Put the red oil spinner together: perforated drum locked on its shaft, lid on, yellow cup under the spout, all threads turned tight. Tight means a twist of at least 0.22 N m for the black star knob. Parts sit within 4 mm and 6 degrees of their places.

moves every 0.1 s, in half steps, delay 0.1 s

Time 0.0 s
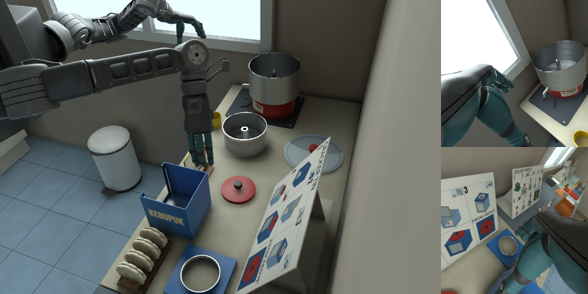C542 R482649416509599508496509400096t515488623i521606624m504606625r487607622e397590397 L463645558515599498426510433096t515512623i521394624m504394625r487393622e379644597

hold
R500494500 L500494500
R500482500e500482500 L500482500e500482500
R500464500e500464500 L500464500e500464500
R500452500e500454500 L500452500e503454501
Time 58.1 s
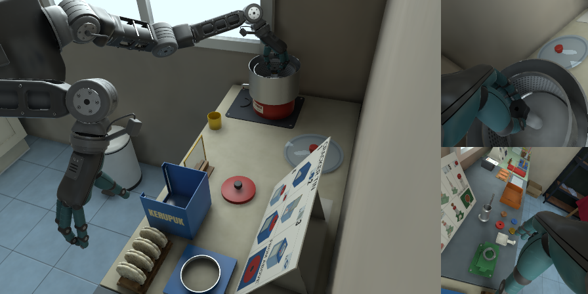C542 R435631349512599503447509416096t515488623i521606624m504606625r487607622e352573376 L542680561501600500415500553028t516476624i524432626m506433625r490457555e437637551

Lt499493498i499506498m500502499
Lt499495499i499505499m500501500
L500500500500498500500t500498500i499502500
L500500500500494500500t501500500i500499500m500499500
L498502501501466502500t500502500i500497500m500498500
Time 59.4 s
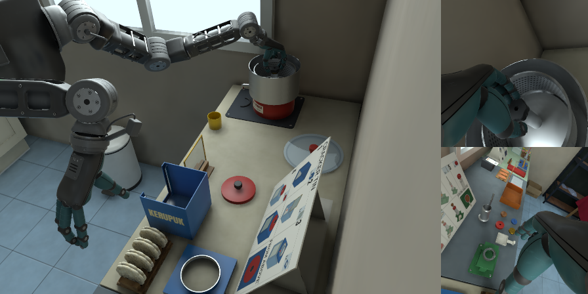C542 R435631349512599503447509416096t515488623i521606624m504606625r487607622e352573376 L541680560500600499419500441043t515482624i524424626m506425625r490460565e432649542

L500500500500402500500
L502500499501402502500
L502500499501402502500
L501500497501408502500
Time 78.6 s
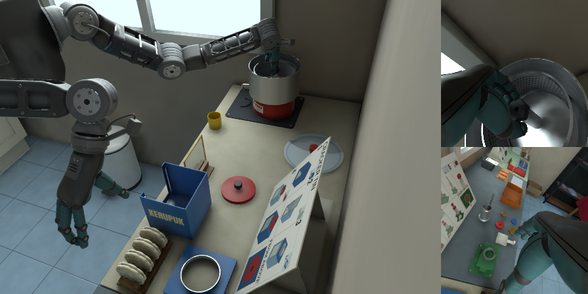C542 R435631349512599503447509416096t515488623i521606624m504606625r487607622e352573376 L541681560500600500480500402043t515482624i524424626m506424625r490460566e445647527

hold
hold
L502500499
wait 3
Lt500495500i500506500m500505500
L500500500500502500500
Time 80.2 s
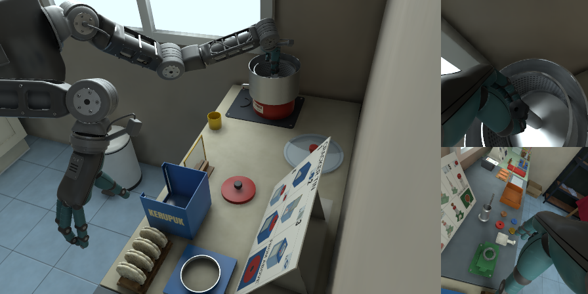C542 R435631349512599503447509416096t515488623i521606624m504606625r487607622e352573376 L541681560500600500473500404028t516476624i524432626m506433625r490460566e444648528

L500500500499590498500t504470490i497518494m499514494r500500497
L501500502500594500500t503478494i498515496m500510496r500500497
L503500501500594500500t501478493
L502500499500594500500t500476492i499516495m501510496r500499497
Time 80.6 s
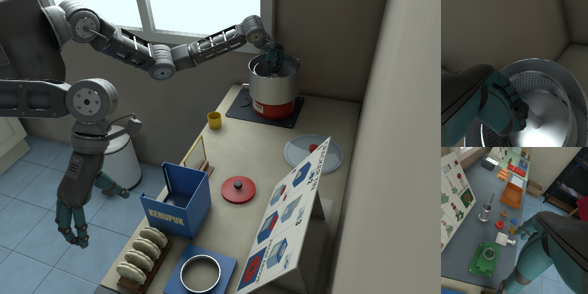C542 R435631349512599503447509416096t515488623i521606624m504606625r487607622e352573376 L541681560500600500424500435027t516475624i523432626m505435625r490460561e433652537

L502500499500588500500
L502500499500580500500t499472490i498518494m500511495r500499497
L502500499500568500500t499469488i497520493m500513494
L501500497500558500500t499468487r500499498
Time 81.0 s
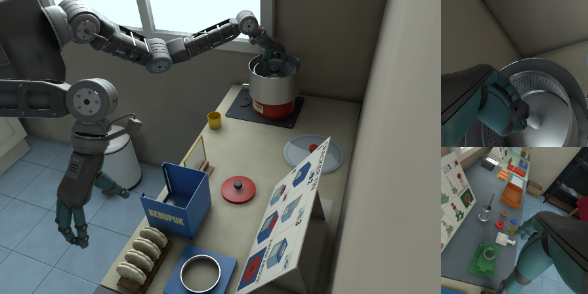C542 R435631349512599503447509416096t515488623i521606624m504606625r487607622e352573376 L542681561500600501400500493026t518475624i524432626m506435625r490459558e430649545

L501500497498548501500i498521493m500513494
L501500497498538501500t496468488r500499499
L500500496500530500500
L500500496500524500500t492469488
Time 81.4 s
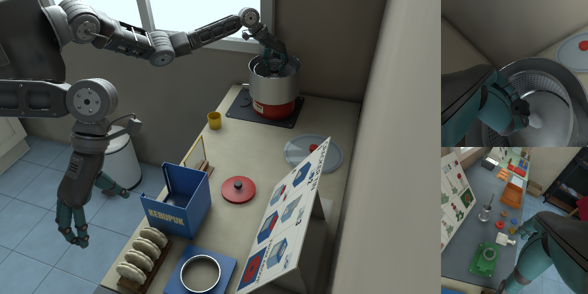C542 R435631349512599503447509416096t515488623i521606624m504606625r487607622e352573376 L542681562500600500404500529026t522474624i523432626m506436625r490457556e434644547

hold
L498500497500506500500
Lt490468488m500511495
hold
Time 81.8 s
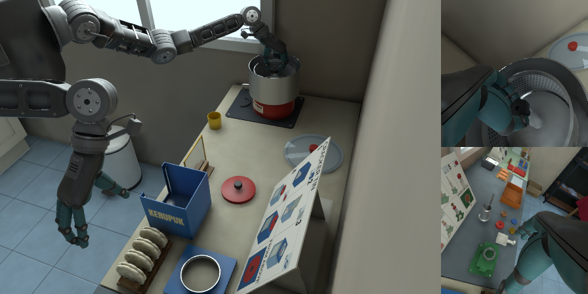C542 R435631349512599503447509416096t515488623i521606624m504606625r487607622e352573376 L542681562500600500407500536025t522474624i523432626m506436625r490457556e435643548

Lt496477492i499517495m500509496
Lt497492498i500506499m500503499
Lt500501500i500499500m500499500
Lt499503500i500497500m500497500
Lt499504500i500495500m500495500
Lt496510500i500490499m501486500r500502504
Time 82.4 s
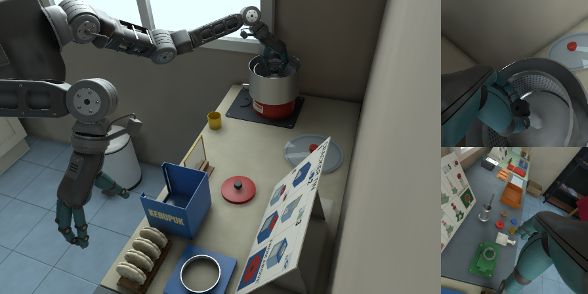C542 R435631349512599503447509416096t515488623i521606624m504606625r487607622e352573376 L542681561501600500407501537031t522477624i523429626m505434625r490457556e435643548

Lt495507500i501493499m501485500r500503506
Lt495504500i501497500m501491500r500502507
Lt496500500i501501500m501499500r500500505
Lm500502500r500500504
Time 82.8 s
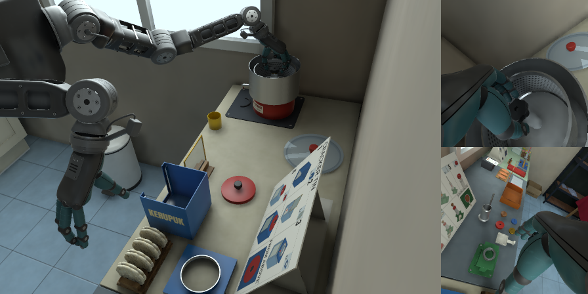C542 R435631349512599503447509416096t515488623i521606624m504606625r487607622e352573376 L542681561500600500407500537049t517485624i524421625m506420625r490460563e435643548

L499496498
L501474497
L502450492498496501500
L511434472496484498500
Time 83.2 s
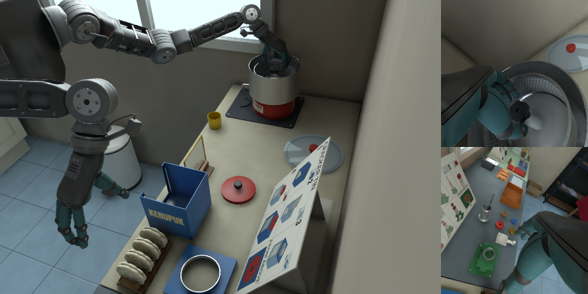C542 R435631349512599503447509416096t515488623i521606624m504606625r487607622e352573376 L542678561500600500407500537047t515484624i524422625m506422625r490460566e435642548

L515438448494470494500
L521462424491464494500
L527486411489462493500e498524478
L531504406489462493500e501524471
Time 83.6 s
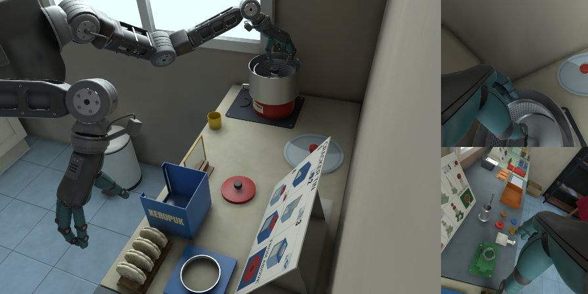C542 R435631349512599503447509416096t515488623i521606624m504606625r487607622e352573376 L546667548504600496401505516047t515484624i524422625m506422625r490460566e434644546

L530518407490462495500e505526462
L529534409488462496500
L528546415488462496500
L526556420488462496500
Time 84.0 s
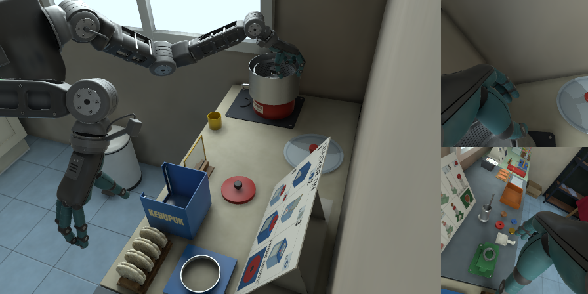C542 R435631349512599503447509416096t515488623i521606624m504606625r487607622e352573376 L552672528510599490401509488047t515484624i524422625m506422625r490460566e435650538

L524564424487462494500
L523568427486462497500
L523570427485462498500
L524568429485464498500
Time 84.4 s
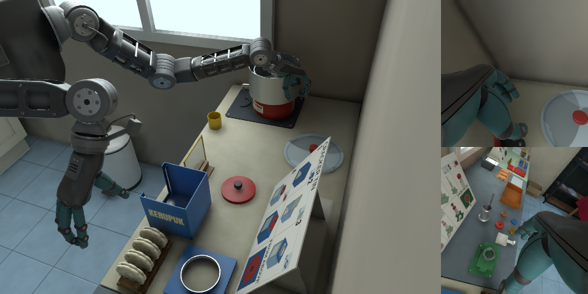C542 R435631349512599503447509416096t515488623i521606624m504606625r487607622e352573376 L557685512516597484409509460047t515484624i524422625m506422625r490460566e437656525

L523568430485464498500
L523566430486464499500
L522562433486466499500
L517550447488474500500
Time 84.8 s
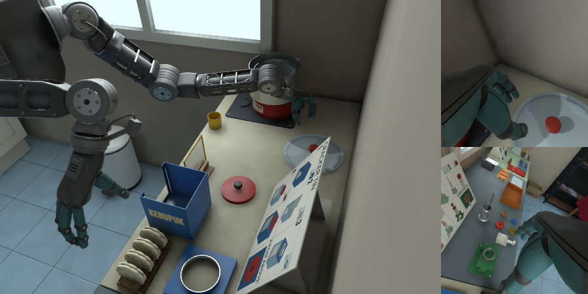C542 R435631349512599503447509416096t515488623i521606624m504606625r487607622e352573376 L562699496522595478422503438047t515484624i524422625m506422625r490460566e441657509

L511536465493482500500
L506518482497490499500
hold
L500500500
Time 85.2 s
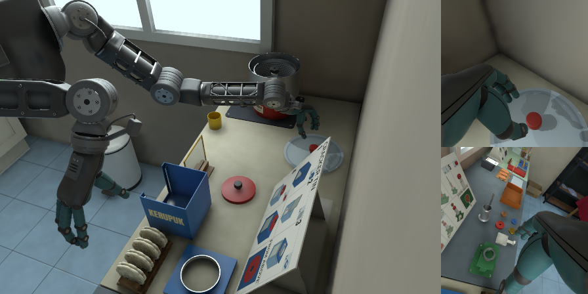C542 R435631349512599503447509416096t515488623i521606624m504606625r487607622e352573376 L565705489525594476430500429047t515484624i524422625m506422625r490460566e444655500

hold
hold
hold
L507524493
L514546484
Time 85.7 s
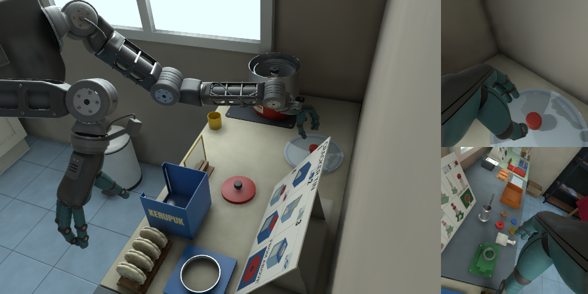C542 R435631349512599503447509416096t515488623i521606624m504606625r487607622e352573376 L565705489525594476430501429047t515484624i524422625m506422625r490460566e444655500

L515556479
L516552481
L512546485
L510536489
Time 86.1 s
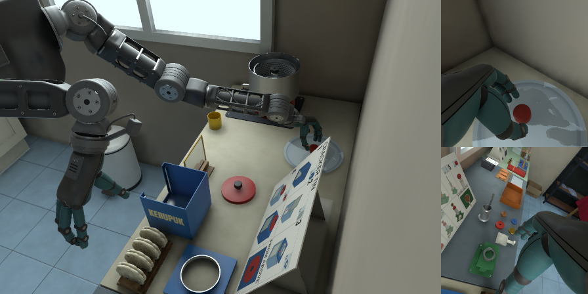C542 R435631349512599503447509416096t515488623i521606624m504606625r487607622e352573376 L568717485524594476430500429047t515484624i524422625m506422625r490460566e450650495

L506520494
hold
hold
hold
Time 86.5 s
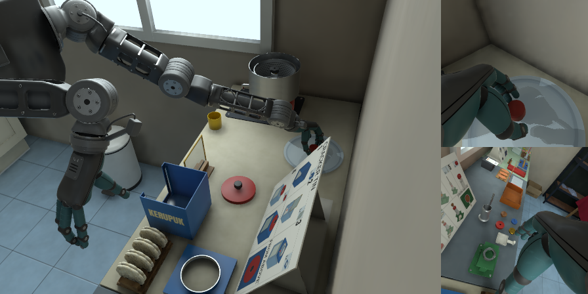C542 R435631349512599503447509416096t515488623i521606624m504606625r487607622e352573376 L569720484525594476430501429047t515484624i524422625m506422625r490460566e454644492

hold
L499500503t500495500i500506500m500505500
L499498503t500489500i500512500m500511500
Lt500489500i500512500m500511500
L500498500498500501500t500490500i500505500m500510500
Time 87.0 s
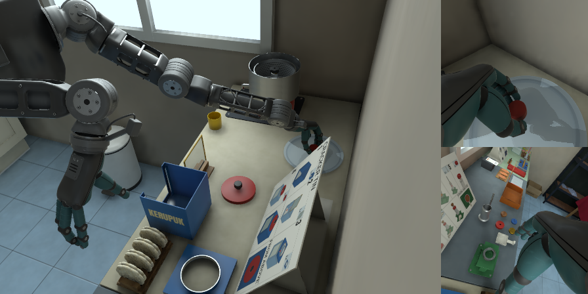C542 R435631349512599503447509416096t515488623i521606624m504606625r487607622e352573376 L569720484525594476430501429032t515477624i524431625m506429625r490460566e454644493

Lt500503500i499500500m500501500
Lt500494499i499505499m500502499r500500499
Lt501485496i499509498m500506497r500500497
Lt501484496
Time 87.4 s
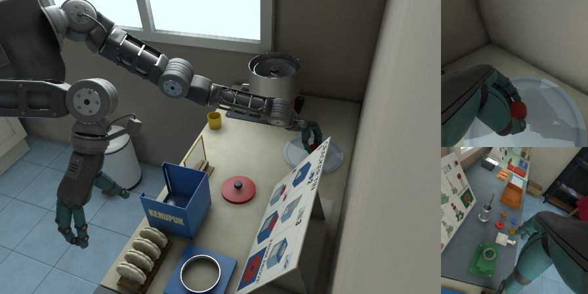C542 R435631349512599503447509416096t515488623i521606624m504606625r487607622e352573376 L569720484524594476430500429028t515476624i524433625m506433625r490460565e454644493

Lt501483496i499509498m500508498r500500497
Li499510498m500508498r500500497
hold
L501496502r500499497
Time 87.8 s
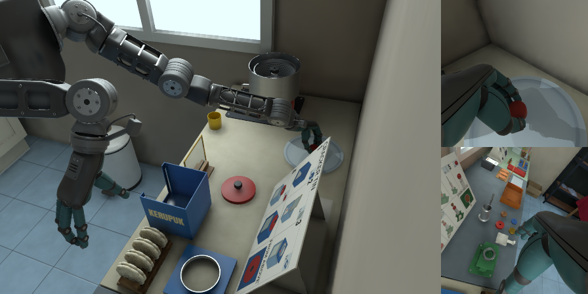C542 R435631349512599503447509416096t515488623i521606624m504606625r487607622e352573376 L568720484524594476430500429026t515475624i524434626m506433625r490460561e454644493

L499474506500498500500
L496446512500494500500t502483495i498509497r500499497
L491420524501488502500t503482495
L488404533501484502500t503481495i498510497m499509497r500499498
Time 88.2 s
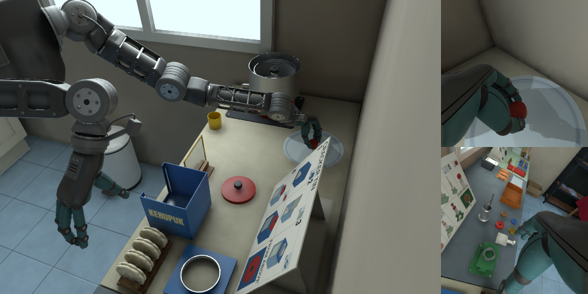C542 R435631349512599503447509416096t515488623i521606624m504606625r487607622e352573376 L568713486525594477432500427026t515475624i524434626m506433625r490459558e451648495

L486394539503482501500t503479494i498511497m499510496
L483392541501480502500t503477493i498512496r500499499
L483392541501480502500r500499499
L486392542500480500500
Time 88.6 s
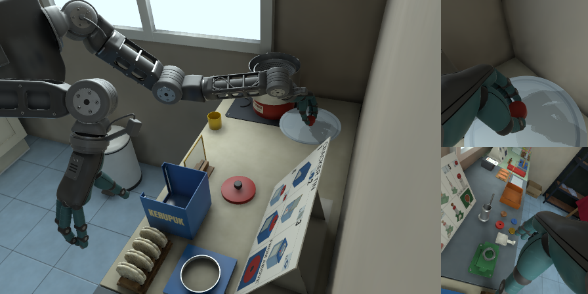C542 R435631349512599503447509416096t515488623i521606624m504606625r487607622e352573376 L565691494527594481443500418026t515475624i524434625m505434625r490458556e447653498

L487394543500480500500
L485396544501480502500
L481404556501480502500
L475416570500480500500
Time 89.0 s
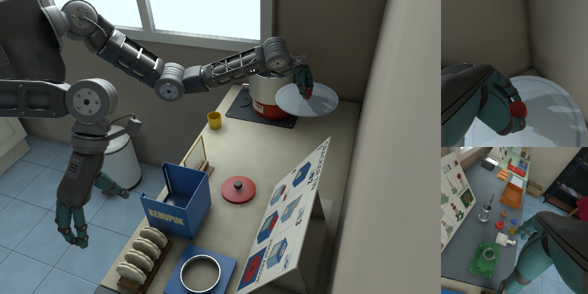C542 R435631349512599503447509416096t515488623i521606624m504606625r487607622e352573376 L561669504529595485455500411025t515475624i524434625m505434625r490457556e448652500

L466440586500480500500e499498536
L464464597502480499500e491506543
L462484606502480499500e484510543
L462496606500480500500
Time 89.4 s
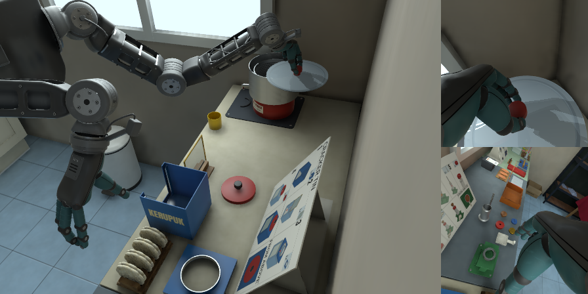C542 R435631349512599503447509416096t515488623i521606624m504606625r487607622e352573376 L555658523531594490469500405025t515474624i524434625m505434625r490457556e448651506

L462504606500480500500
L461508604502482499500
L461510601502482499500
L464510595501482497500
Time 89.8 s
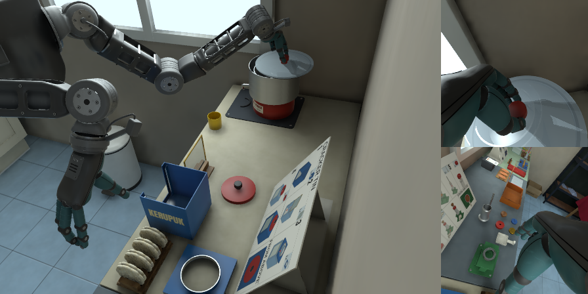C542 R435631349512599503447509416096t515488623i521606624m504606625r487607622e352573376 L547660546533594494482500402025t515474624i524434625m505434625r490457556e444654514

L473508578499484498500e486504527
L480506555500488500500
L490502530
hold
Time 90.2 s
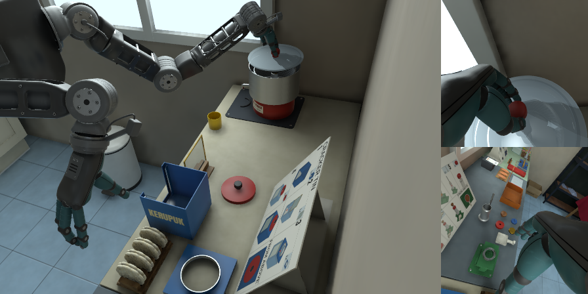C542 R435631349512599503447509416096t515488623i521606624m504606625r487607622e352573376 L541661561534594497492500400025t515474624i524434625m505434625r490457556e441655519

L500500500
Lt501477493
L499500498
L500508496
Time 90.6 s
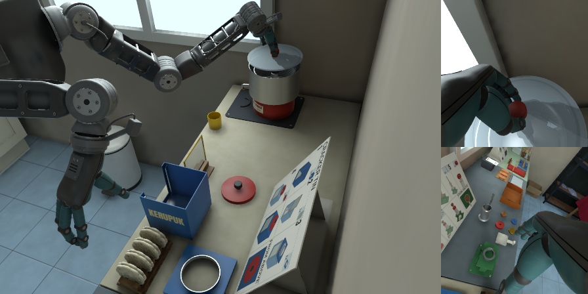C542 R435631349512599503447509416096t515488623i521606624m504606625r487607622e352573376 L541662561534594497492500400025t515474624i524434625m505434625r490457556e441655519

L500518493498500501500
L500520496
L502518499
L501516502
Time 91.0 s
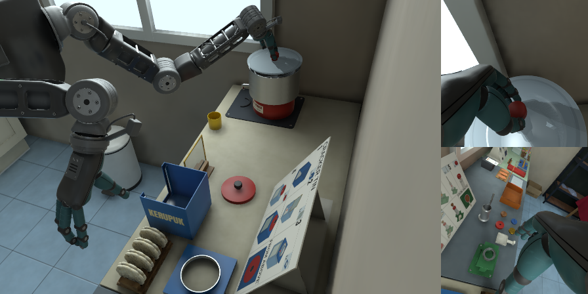C542 R435631349512599503447509416096t515488623i521606624m504606625r487607622e352573376 L541665560534594496492499400025t515474624i524434625m505434625r490457556e440656519

L500514500
L500512500
L500510500
L500510500
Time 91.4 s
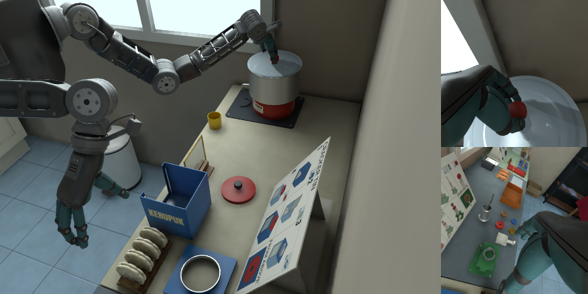C542 R435631349512599503447509416096t515488623i521606624m504606625r487607622e352573376 L541669560534594496492499400025t515475624i524434625m505434625r490457556e439657518

L498508501
L500504500
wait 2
L500506500t501488497i499506498m500505498
Lt499500500i500501500m500501500
Lt500502500i500498500m500498500
L500504500t500503500i500496500m500496500
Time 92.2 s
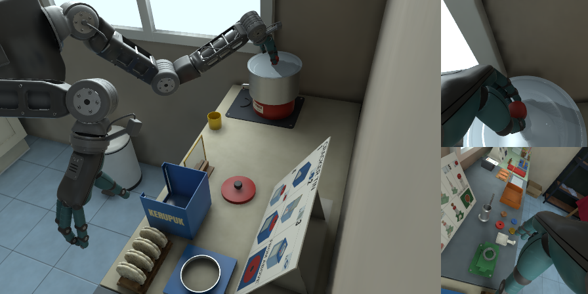C542 R435631349512599503447509416096t515488623i521606624m504606625r487607622e352573376 L541670560534594497492499400027t515476624i524434625m505434625r490457556e439657518

Lt500509500i500488500m500489500r500501502
Lt501522499i500477500m500477500r500502506
Lt501518500m501480500r500502508
Lm501488500
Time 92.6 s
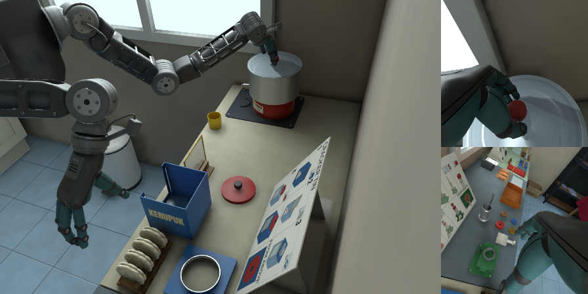C542 R435631349512599503447509416096t515488623i521606624m504606625r487607622e352573376 L541670560534594496492499400052t515487625i524420626m505421625r490458558e439657518

Lt500502500r500501504
hold
Lr500500502
hold
L497488499
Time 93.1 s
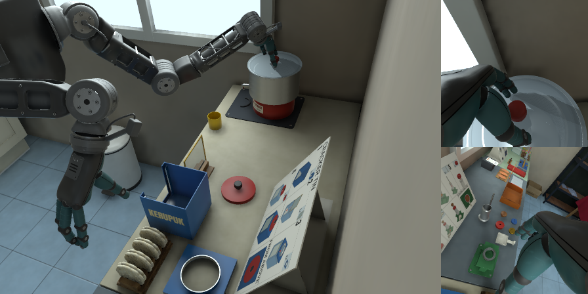C542 R435631349512599503447509416096t515488623i521606624m504606625r487607622e352573376 L541670560534594496492499400073t515497624i524409625m506409625r490460565e439657518

L493466497
L476454491500498500500
L447456479502496499500
L419474468504494500500e452538490
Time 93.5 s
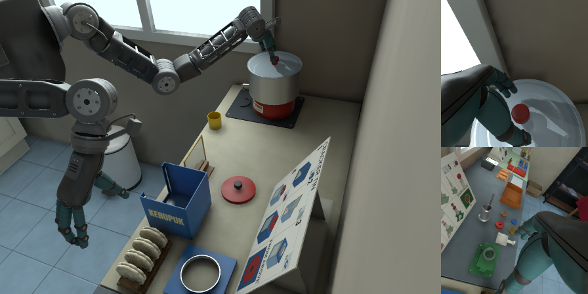C542 R435631349512599503447509416096t515488623i521606624m504606625r487607622e352573376 L539664559534594497493499400073t515497624i524409625m506409625r490460566e439657518

L404492463504492500500e436546488
L401510462504492500500e426548482
L403524464503492501500e418546478
L405538464503492501500e410542476
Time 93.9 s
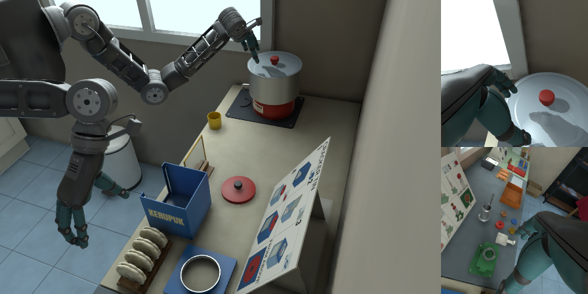C542 R435631349512599503447509416096t515488623i521606624m504606625r487607622e352573376 L521661552535594501498502400073t515497624i524409625m506409625r490460566e426666515

L412552467504492500500e404536474
L420564469504492500500e399530473
L426570471503492498500e399524473
L428574474503492498500e399516473
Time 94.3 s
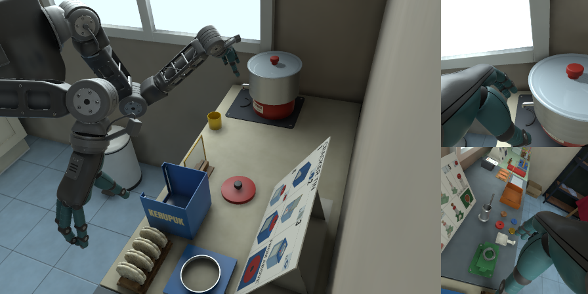C542 R435631349512599503447509416096t515488623i521606624m504606625r487607622e352573376 L500673544536593506504505400073t515497624i524409625m506409625r490460566e401675508

L429574473504492500500e399508492
L429572473504492500500e400496529
L432572474503494498500e402486555
L433572475503494498500e413478565
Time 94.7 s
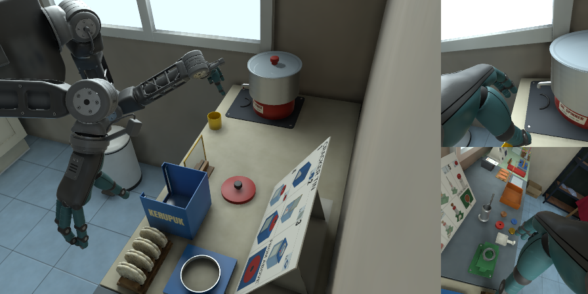C542 R435631349512599503447509416096t515488623i521606624m504606625r487607622e352573376 L487687539537592511509508401073t515497624i524409625m506409625r490460566e384676509

L435568474503494498500e430472566
L444558478502494499500e450472559
L459544483502496499500e469476545
L475528490e485486528
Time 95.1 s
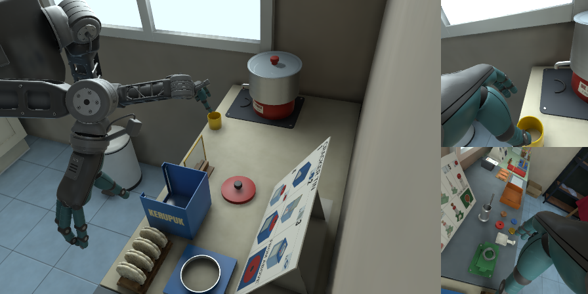C542 R435631349512599503447509416096t515488623i521606624m504606625r487607622e352573376 L473701534538591515514510401073t515497624i524409625m506409625r490460566e369670522

L490512495500498500500e496494512
hold
hold
hold
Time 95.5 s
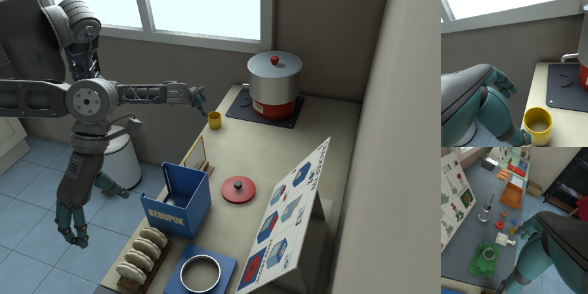C542 R435631349512599503447509416096t515488623i521606624m504606625r487607622e352573376 L469705533538591516515511402073t515497624i524409625m506409625r490460566e367668526

L518518496e524500520
L534536491e542504523
L536546497e538506512
L528550499e531502512
